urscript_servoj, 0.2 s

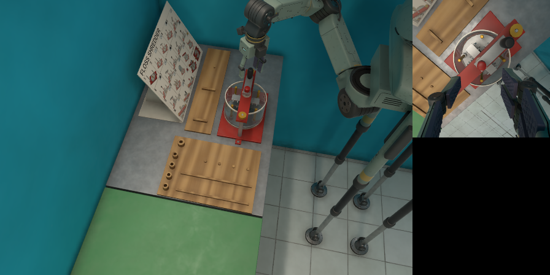R joints 60 112 -60 107 -59 109 99, 620 -1 1071, 1 0 -100, -66 -75 -1, 60. Torso joints 609. Base. Camera 538 891 2009, 14 -52 -84, -96 -26 0
servoj([1.0519, 1.9625, -1.0550, 1.8588, -1.0241, 1.8990, 1.7318])
rq_move(127)
set_torso([0.609])
set_base([0.000, 0.000, 0.0000])

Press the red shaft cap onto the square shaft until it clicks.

halt
